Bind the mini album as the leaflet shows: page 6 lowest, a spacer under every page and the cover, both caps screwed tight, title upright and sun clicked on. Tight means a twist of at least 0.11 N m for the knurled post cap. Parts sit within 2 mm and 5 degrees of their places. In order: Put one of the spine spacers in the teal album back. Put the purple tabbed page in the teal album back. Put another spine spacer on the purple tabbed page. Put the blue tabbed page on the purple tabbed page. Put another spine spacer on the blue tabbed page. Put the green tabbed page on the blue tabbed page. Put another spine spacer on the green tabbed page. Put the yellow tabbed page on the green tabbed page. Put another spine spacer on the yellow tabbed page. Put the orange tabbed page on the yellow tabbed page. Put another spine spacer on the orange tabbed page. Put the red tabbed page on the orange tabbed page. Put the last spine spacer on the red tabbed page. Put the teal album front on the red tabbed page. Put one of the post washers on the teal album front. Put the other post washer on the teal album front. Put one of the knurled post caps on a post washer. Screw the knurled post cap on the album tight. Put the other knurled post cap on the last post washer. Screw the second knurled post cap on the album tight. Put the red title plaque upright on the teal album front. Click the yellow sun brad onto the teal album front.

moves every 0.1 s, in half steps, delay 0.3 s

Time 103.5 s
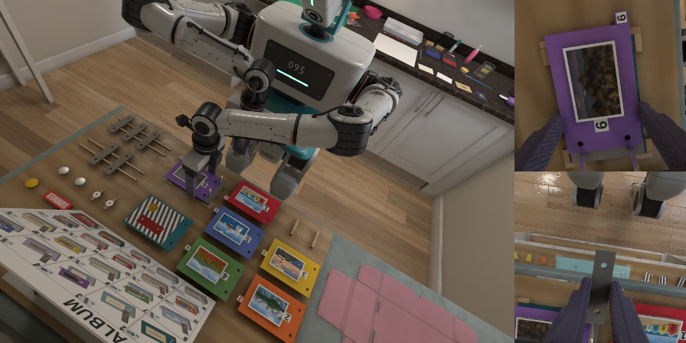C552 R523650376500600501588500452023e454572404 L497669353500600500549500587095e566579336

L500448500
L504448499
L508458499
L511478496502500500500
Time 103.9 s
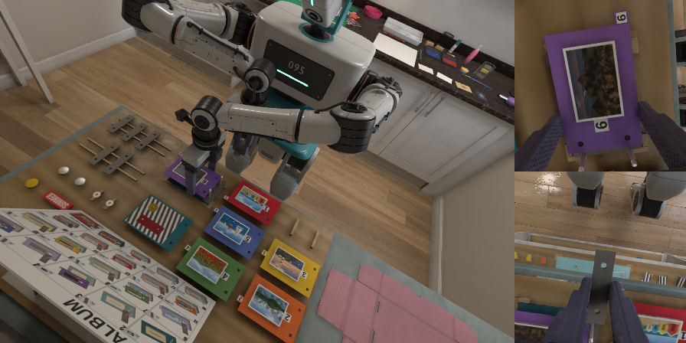C552 R523650376500600501588500452023e454572404 L496664354500600500549500587095e567576336

L511494496
L509502496
L504502499
hold
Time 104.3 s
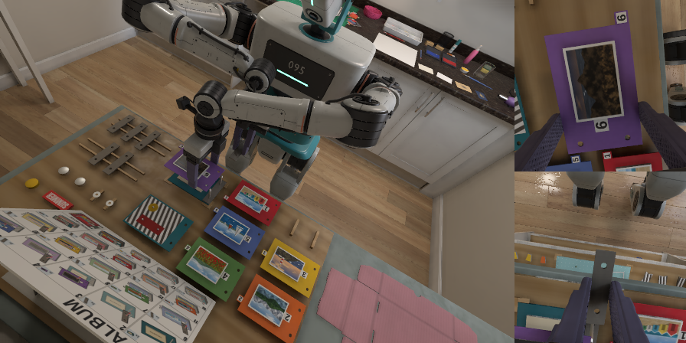C552 R523650376500600501588500452023e454572404 L498655353500600500549500587095e569572336

hold
L506502497
L509506494
L507510495498500500500
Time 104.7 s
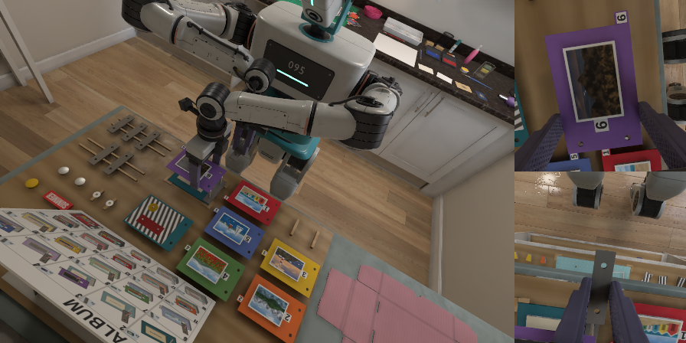C552 R523650376500600501588500452023e454572404 L499655353500600500549500587095e570572335

L504516497
L500534500
L500552500
L500554500
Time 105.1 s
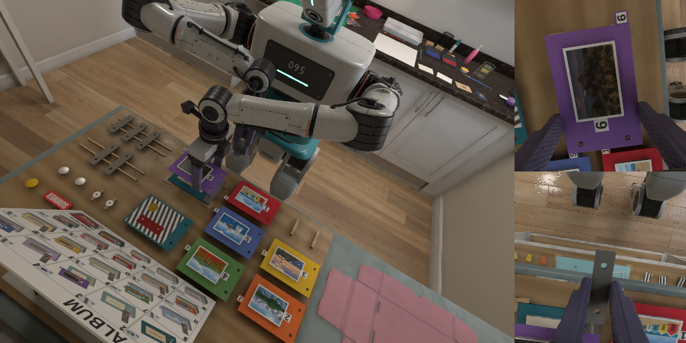C552 R523650376500600501588500452023e454572404 L500657352500600499549501587095e571572334

L500544500500500500514
L500526502500500500510
hold
hold
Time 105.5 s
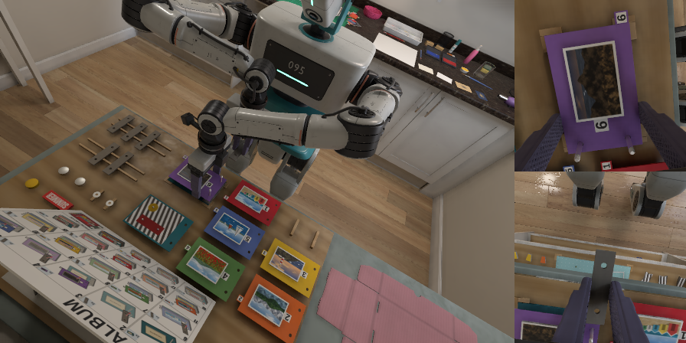C552 R523650376500600501588501452023e454572404 L500668352500600500549500587095e570578334

hold
hold
L500496500
L500472498
L502446498
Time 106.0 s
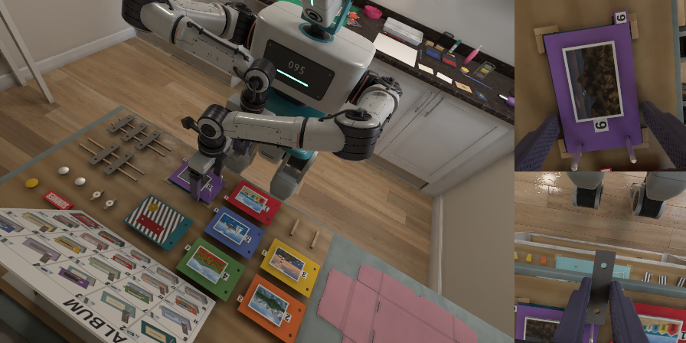C552 R523650376500600501588500452023e454572404 L500669352500600499549500587105e570578334

L508428488
R500500498 L518426476500500500503
R494500489 L538454452e547468481
R488502480 L554490431
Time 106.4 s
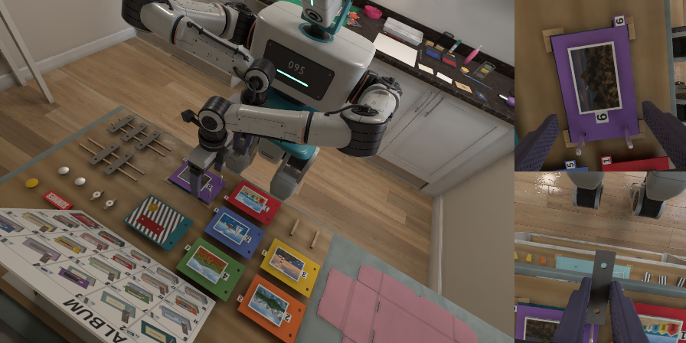C552 R523650376500600501588500452023e454572404 L501659351500600499549501587105e572573333

R484504468 L562510419
R479506461498500500500 L562514419
R476506456 L563512421
R473506454 L563512421
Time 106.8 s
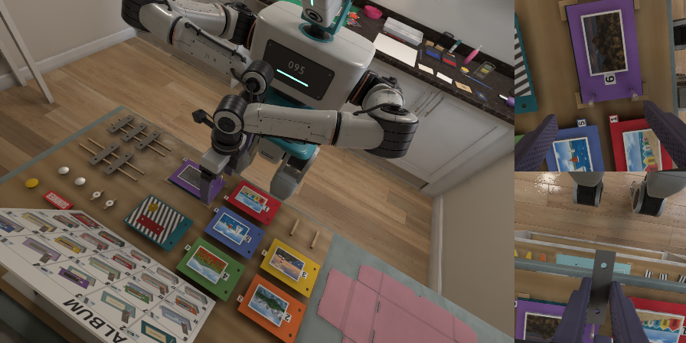C552 R521650372500600501588500452023e454573404 L511654337499600499549501587108e584570327

R473506452500502498500 L561516422502500498500
R473506450e498504500 L556518427
R473506450498500498500 L541522448
R475506452 L525524469
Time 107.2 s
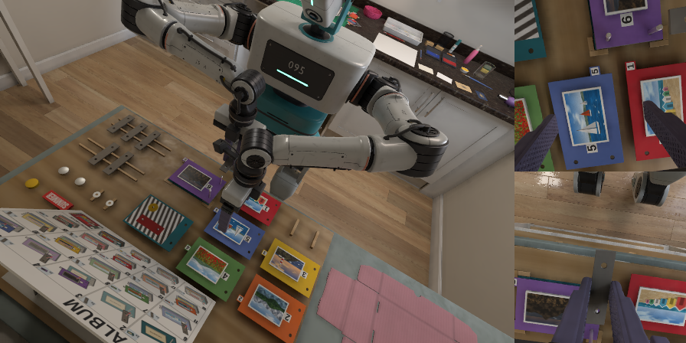C552 R516651364500600500588500452023e453575404 L523656322499600500549501587108e595572323

R478508459 L510518486
R482508467
R488510478 L500500500
R494510487
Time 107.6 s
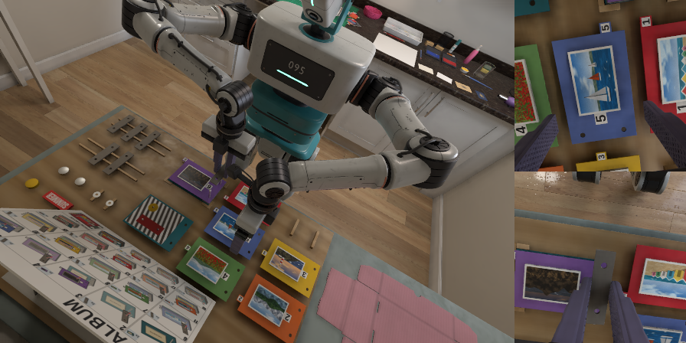C552 R509653352502600500587499451023e453578403 L531661312500600501549499587108e603576320

R497508494
hold
hold
hold
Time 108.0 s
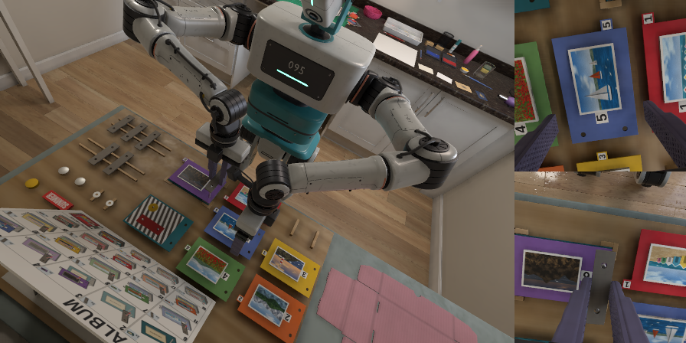C552 R508655349501600499587499451023e454579402 L531661312500600500549500587108e603576320

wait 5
R499500496500500498500
R499500492499500496500
R499506494
R500516498 L500502500
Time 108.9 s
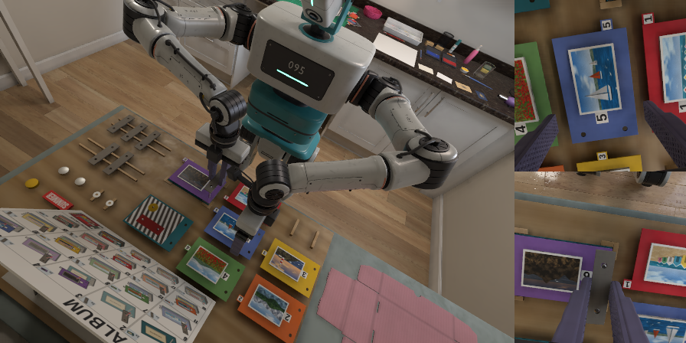C552 R507655349502600499587498451023e454579402 L531661312500600500549500587108e603576320

R500534500 L500514500
R500550500 L500528502
R500552500 L500532502
R500542500e500516498 L500526500500500502500
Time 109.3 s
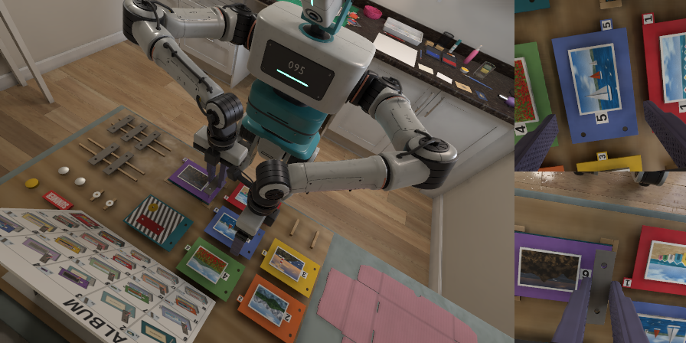C552 R507657348503600499587497451023e453581402 L531662312500600500549500587108e603576320

R500524500e502504498 L500514500
R500508500
hold
R498500502500500500514 L500500500500500500460
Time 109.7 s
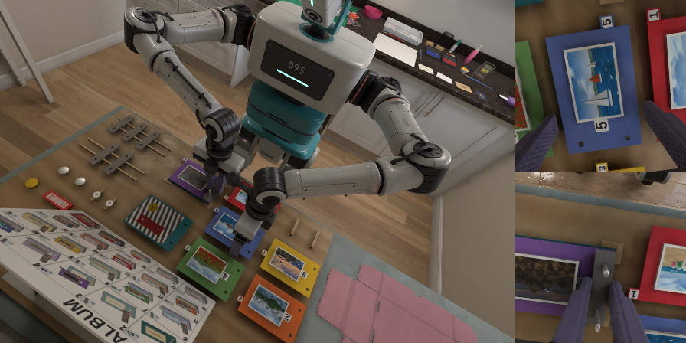C552 R507667348503600499587497451023e453585401 L531668312500600500549500587108e603579320

R500500500500500500510 L500500500500500500460
R500500500 L500500500500500500460
hold
L500500500500500500460
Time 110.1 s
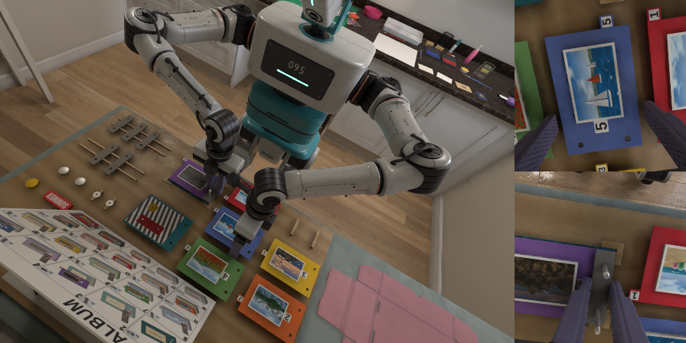C552 R507668348503600499587497451035e453585401 L531668312500600500549500587108e603579320

L500500500500500500490
R500496500 L500496500500500500490
R500474500 L500472500500500500490
R496446501 L498446502e503468506
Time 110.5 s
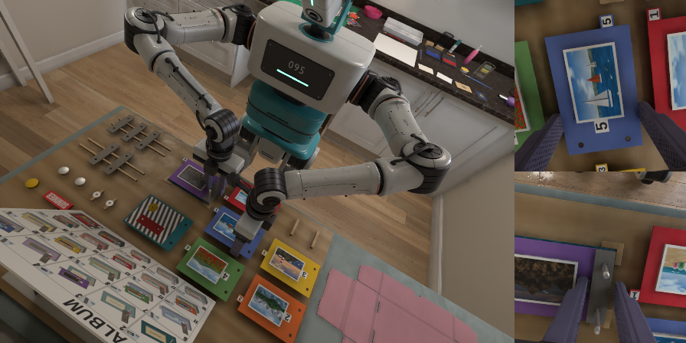C552 R507668348503600499587497451033e453585401 L531668312500600500549500587095e603579320

R482430511 L488428512
R460432528500500500503 L477428529
R435462546 L459456552500500498500
R415494558502500502500 L444486569
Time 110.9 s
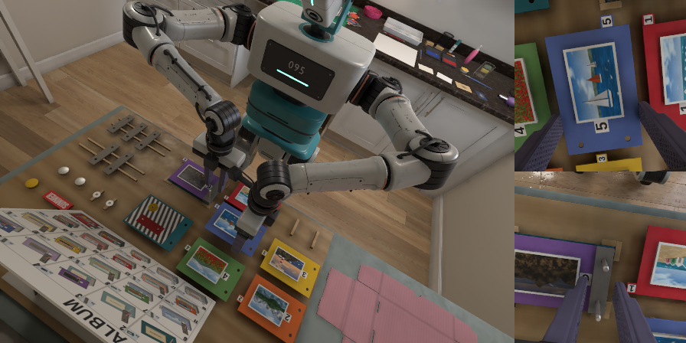C552 R506660348503600499587497451033e453583402 L531660313499600500549500587095e603576320

R406508564e449502587 L437500577
R406510564502500502500e454504592 L437502577
R408510566e461510595 L437502579
R408510566503500504500e468510593 L437504579
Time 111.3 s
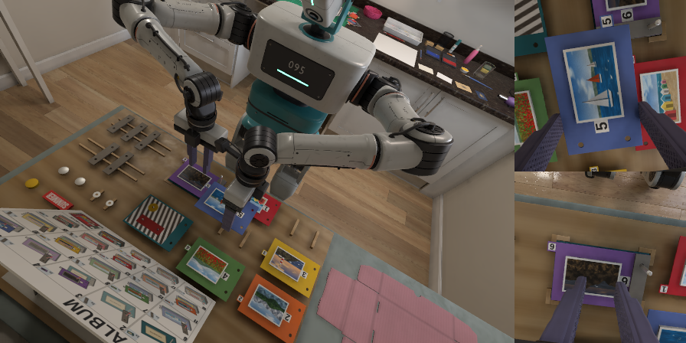C552 R489654361502600499587497451036e441579420 L519652327501600500549500587095e592570324

R408510564 L439504576
R408508564 L444504569
R408510564 L457508555
R414514561501500504500 L472512536
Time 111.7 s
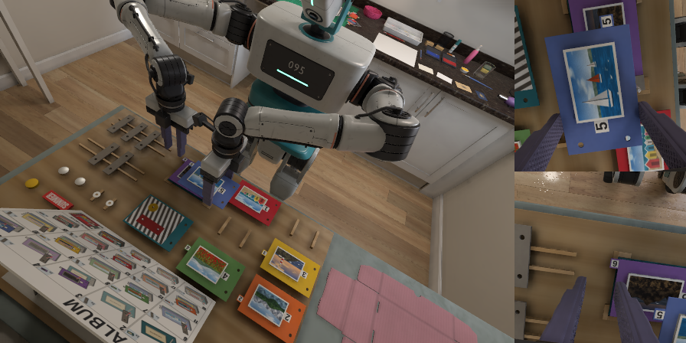C552 R469656375501600499587499451036e434582442 L506653344501600500549500587095e578570331

R435522545 L485510517
R460526528
R480518512502500502500
hold
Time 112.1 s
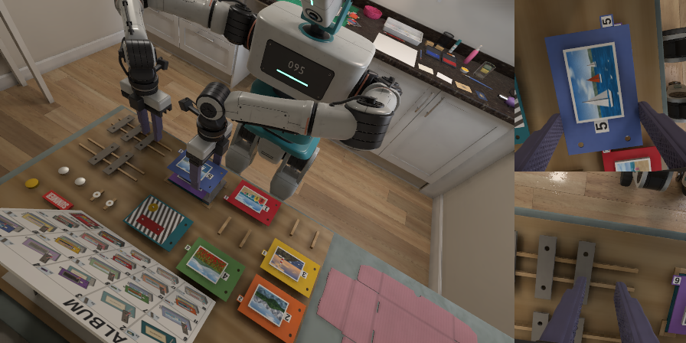C552 R452658387500600499587500451036e433585458 L499655353500600500549500587095e571571335

hold
hold
hold
hold
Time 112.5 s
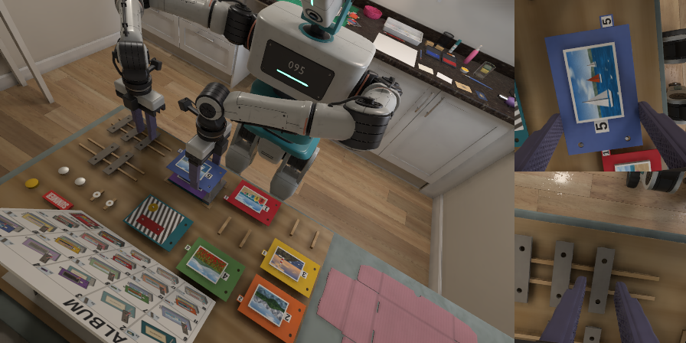C552 R449661389500600500587501451036e433587462 L499655353500600500549500587095e570572335

L506500497
L507504495500500502500
L505510495
R500502500 L502516498
R500516500 L500532500e494508501
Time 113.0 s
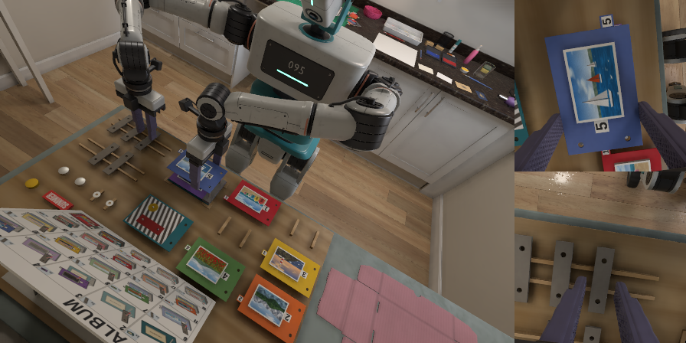C552 R449661389499600500587501451036e433587462 L500655352500600500549500587095e571572335

R500528500 L500546502
R500530500500502498500 L500546500
R502526500 L500538500
R500516500498500500500 L500522500
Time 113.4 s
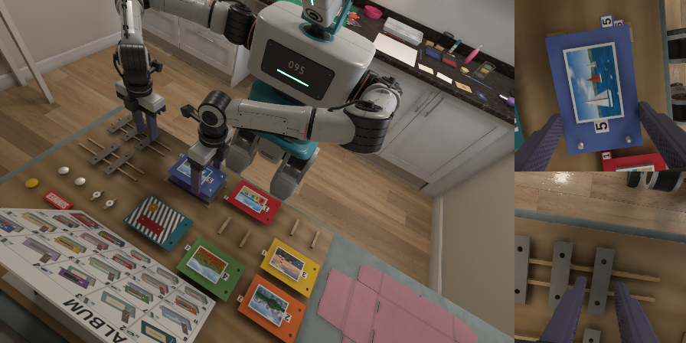C552 R449663389499600500587501452036e433587462 L500661352499600500549500587095e571573334

hold
hold
R502500500500500500464 L500498500500500500514
L500500500500500500510
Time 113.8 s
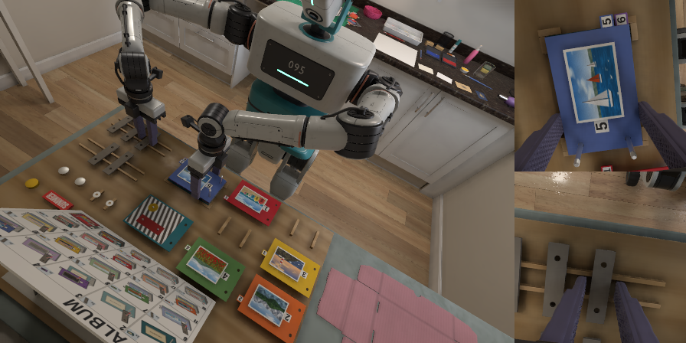C552 R449668389500600500587500451036e433589462 L500667352499600500549500587095e570577334

R500500500 L500500500
hold
hold
hold
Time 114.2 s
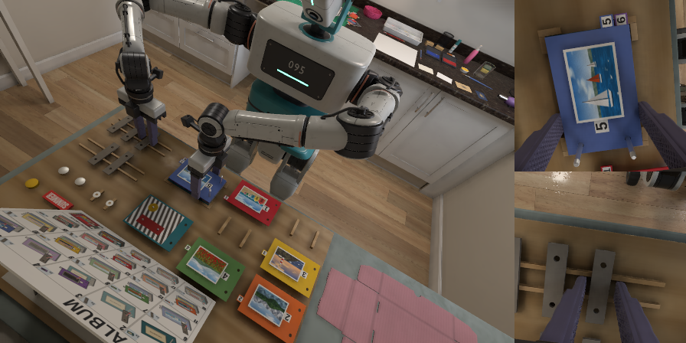C552 R449668389500600500587500451036e433589462 L500667352499600500549500587098e570577334

hold
hold
hold
hold
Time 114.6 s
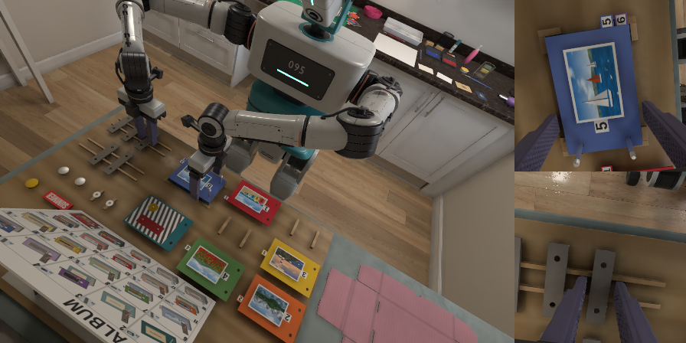C552 R449668389500600500587500451023e433589462 L500667352499600500549500587105e570577334

R500498500 L500496500
R500488500 L500472500
R504474497 L500446498
R516458489e501480484 L504426487
R534450477 L507424470500500500465
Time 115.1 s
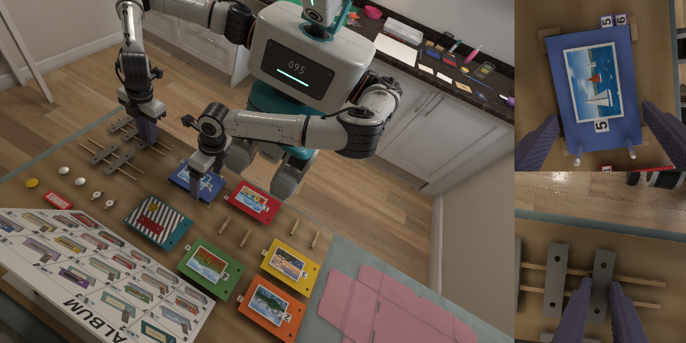C552 R449667389500600500587500451023e433589462 L500665352499600500549500587105e570576334

R560462460 L515454438
R583480444 L522492411
R594492438 L526512396500500498500
R594492436e518480399 L525514394
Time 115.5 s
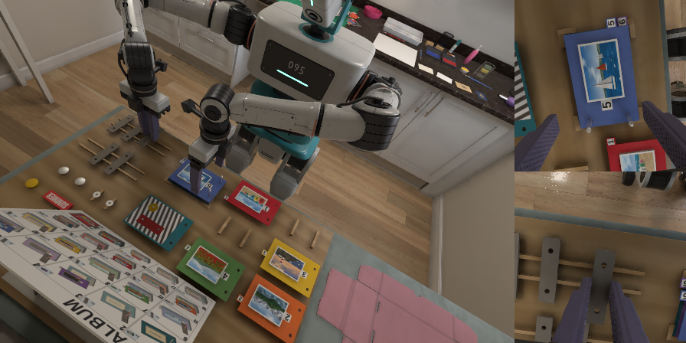C552 R454659386500600499587500451023e433586459 L501651347499600500549501587105e573570333

R592490438500500498500e526480400 L524510396
R592490438e534484400 L523510394
R592492438e541488403 L523512394
R592490438 L523512394
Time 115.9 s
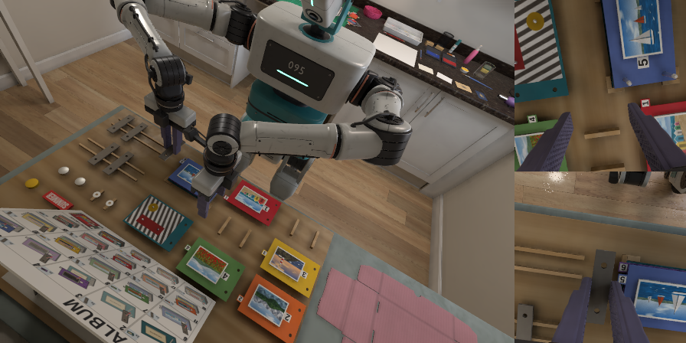C552 R476656370499600500587501451023e436581433 L507653322499600501549500587070e581574328

R592490438 L524512398
R587492441 L523516404
R569500453 L515522428
R547508469 L508526456
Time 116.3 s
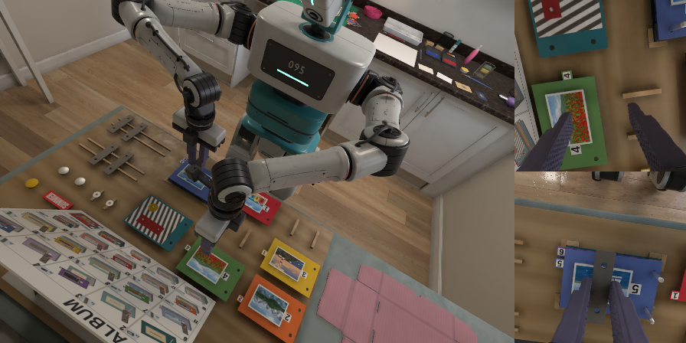C552 R494654358500600501587501451023e443579416 L511655302500600501549500587070e582578326

R524506485 L503516481498500498500
L499504494
hold
hold
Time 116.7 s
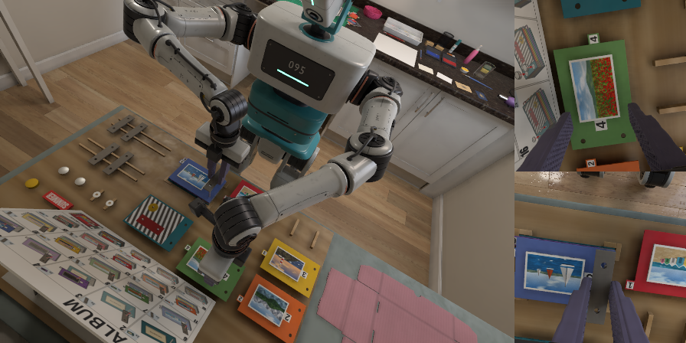C552 R507655349500600501587500451023e454579402 L514660288500600501549500587070e578585327

R497502494500500502500
R494502491 L500500500
R497508492e504496497
R498516498 L500502500
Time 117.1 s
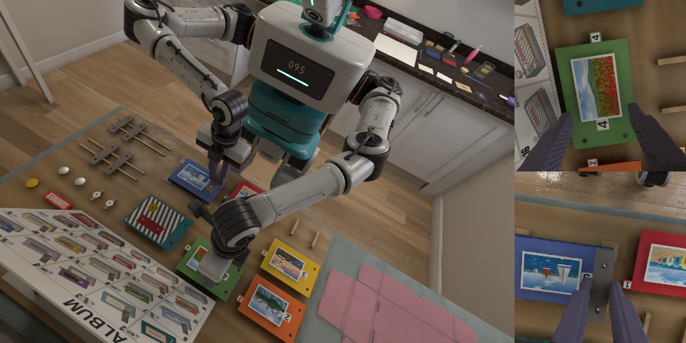C552 R507655349500600500587500451023e455579401 L514660288500600500549500587070e578585327

R500530500498498500500 L500514500
R500544500 L500528500
R500546500 L498532500
R500538500 L498526500
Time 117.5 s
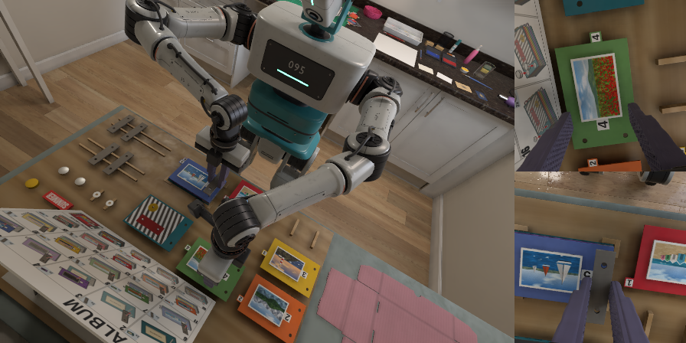C552 R507658348499600500587501451023e455580401 L514661288500600500549500587070e578586327

R500520502 L500514500
R500506500 L500504500
L500500500
R500500500500500500514 L500500500500500500460
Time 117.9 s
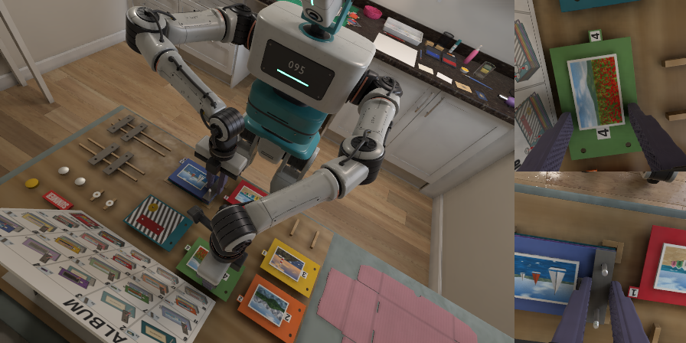C552 R507666348499600500588501452023e455585400 L514667288500600500549500587070e577589328

R500500500500500500510 L500500500500500500460
L500500500500500500460
hold
L500500500500500500460
L500500500500500500490
R500494500 L500496500500500500490
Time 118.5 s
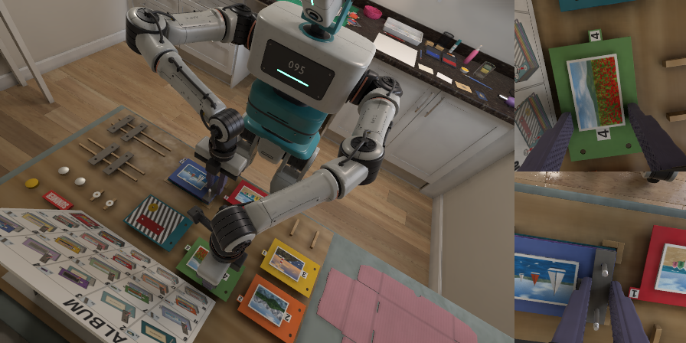C552 R507666348499600499588500452037e455585400 L514667288500600500549500587057e577589328

R500472500 L500484500500500500490
R496448501 L500466502
R474438505 L496450513
R451446511502500500503e474470535 L491444528
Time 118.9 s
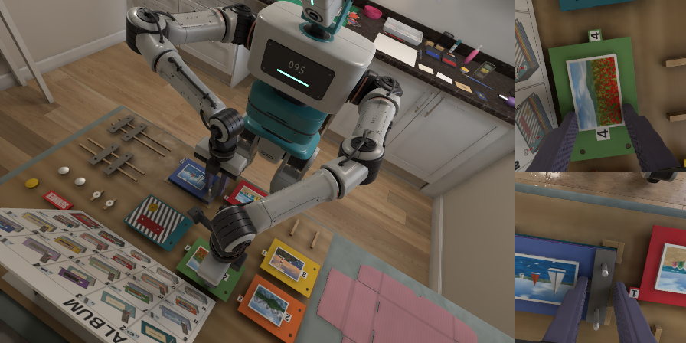C552 R507665348499600500588501452033e455583400 L514666288500600500549500587057e577588328

R426470516e464482547 L484456556
R408496517 L478476579
R402508518 L476490590e507468503
R402508520 L474496592
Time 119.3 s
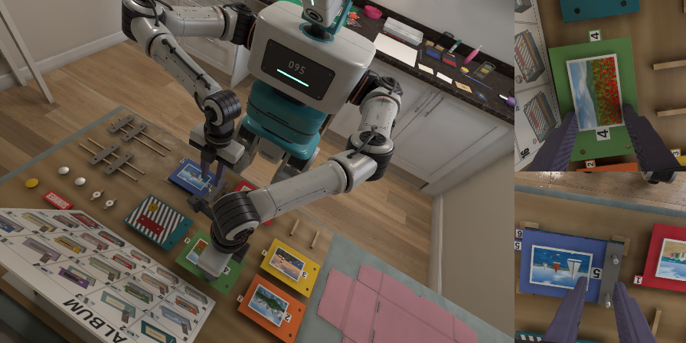C552 R500653349499600500588500452033e449578407 L512656293500600499549501587057e580581327

R402508520 L474498592
R402508520 L474496592
R402508518e475506553 L474496590
R402508518e482504544 L474496590
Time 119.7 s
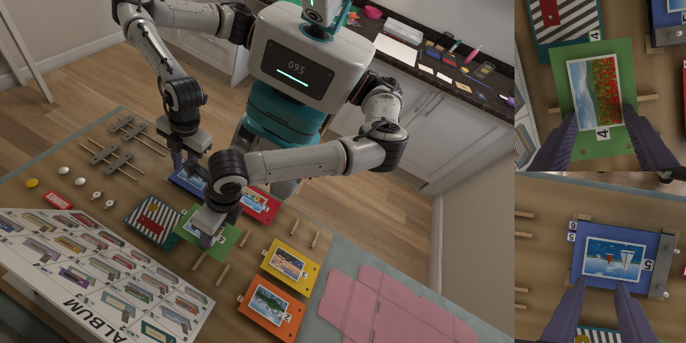C552 R479654354500600500588500452036e441581420 L507654312500600499549501587057e580575328

R402506518e484506544 L474496592
R404508520e486510537 L476496592
R406510519e489510530 L476496588
R411512516e492508524 L476498582
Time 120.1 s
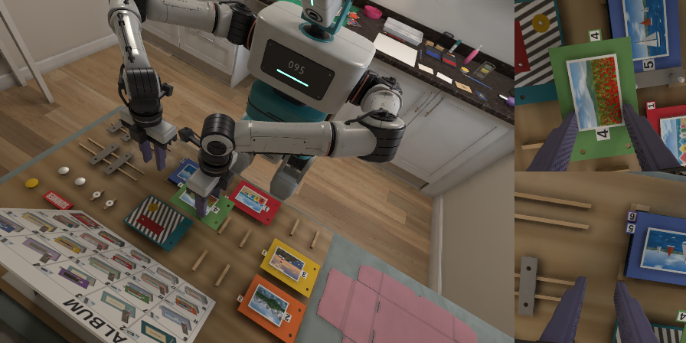C552 R460656358500600500588500452036e437582429 L503653329500600499549500587057e577573330

R433520512 L481506562
R461524507 L489510541
R482516503 L495508519
hold
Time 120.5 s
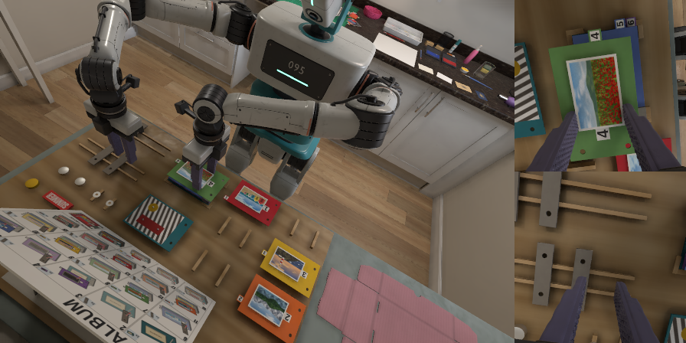C552 R439658362500600500588500452036e435584436 L498652349500600500549500587057e570571336

R500500500500502500500
hold
hold
R502500500
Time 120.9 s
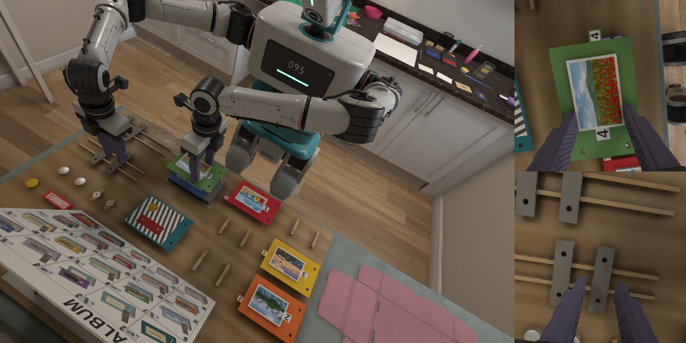C552 R434661363500600500588501452036e434586437 L496654354500600500549500587057e568571337

hold
hold
hold
L506502497
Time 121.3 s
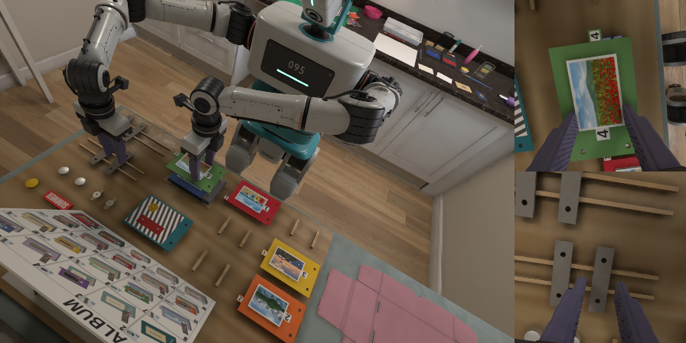C552 R434661363500600500587500451036e434586437 L496654354500600500549500587057e568571337

L509506494500500502500
L505510495
R500502500 L502516500
R500516500 L500530502
R500530500 L500540502
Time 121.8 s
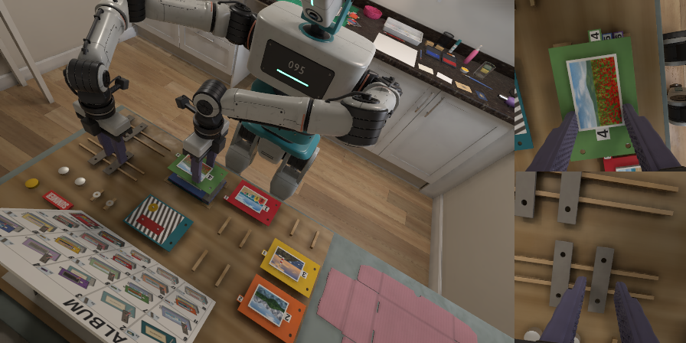C552 R434661363500600500587500451036e434586437 L497655353499600500549500587057e569571336

R500532500 L500540500
R500528500 L500546500
R502516500 L500520498
L500506500
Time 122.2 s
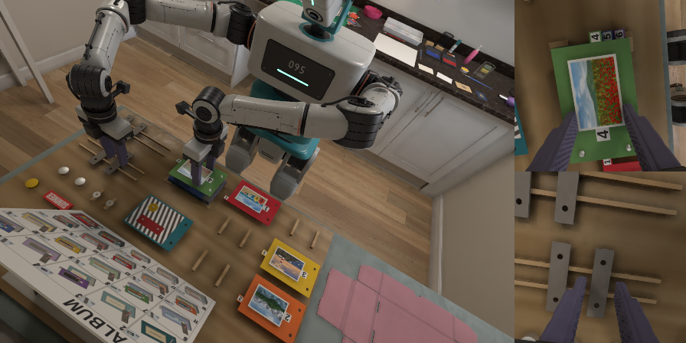C552 R434666363500600500587500451036e434588437 L497662354500600500549500587057e568575336

hold
R498500500500502500464 L500502500500500498515
L500502500500500498510
hold
hold
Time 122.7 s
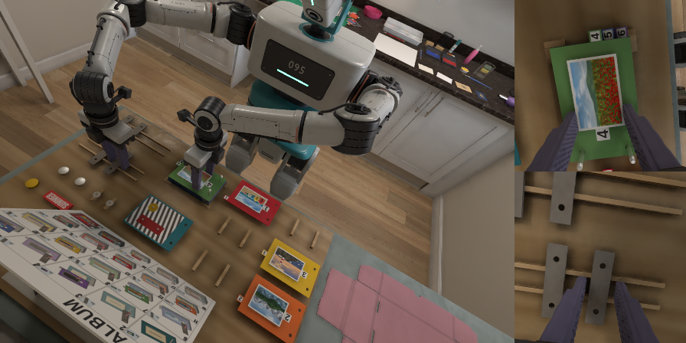C552 R435668363500600500587500451036e434588437 L497665353499600501549500587057e568576335

hold
hold
R500498500 L500494500
R500486500 L500474500
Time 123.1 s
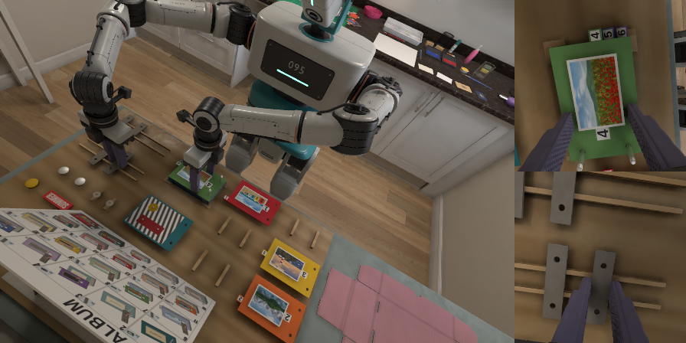C552 R434668363500600500587500450023e434588437 L497665353499600501549500587067e568577335

R504474499 L503452495
R516460497 L523444480
R533452494 L548448461500500500540
R565462488e506476487 L569470443500500500540
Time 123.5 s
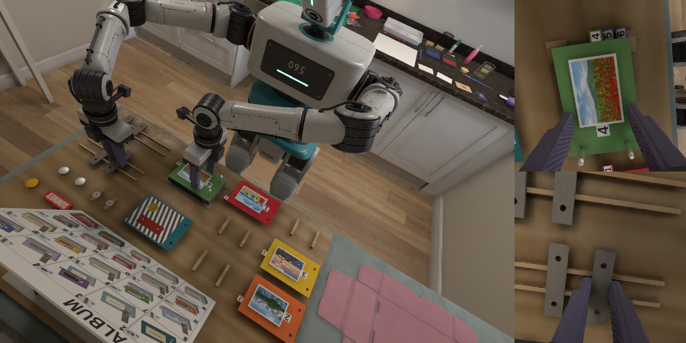C552 R434666363500600500587500450023e434588437 L497661353499600500549500587067e568575336

R589480484e509484472 L581494432500500498540
R600492482e512490463 L584508428502500498540
R600494482500498498500e513492461 L584508428502500498538
R600492482500498498500e518488454 L587508429
